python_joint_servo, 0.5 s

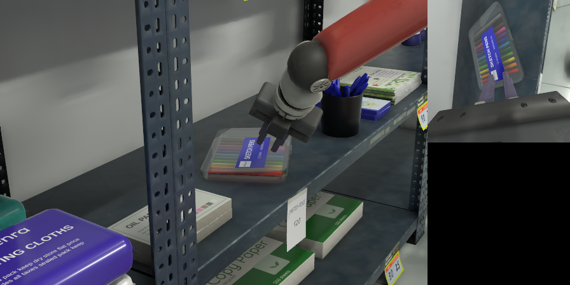R joints 49 4 -22 121 -51 41 131, 102 -466 83, -37 -54 -76, -33 84 -43, 19. Torso joints 107. Camera 1027 53 469, -77 -54 -34, -56 83 -2
arm.servo_j([0.857, 0.069, -0.384, 2.112, -0.884, 0.709, 2.284])
arm.gripper.move(0.019)
torso.move(0.107)

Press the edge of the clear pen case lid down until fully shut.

arm.servo_j([1.161, 0.131, -0.461, 2.006, -0.267, 0.581, 1.286])
arm.gripper.move(0.000)
